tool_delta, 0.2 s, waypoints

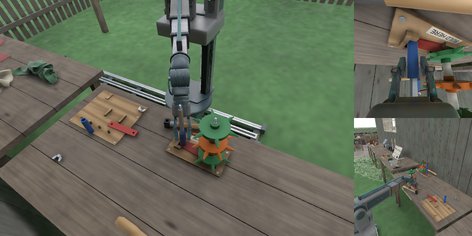R -24 635 438, -1 73 -68, 100 0 -1, 35. Base. Camera 1465, -6 76 64, 100 7 0

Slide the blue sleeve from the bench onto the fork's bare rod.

R500500500500500500510 B500500500
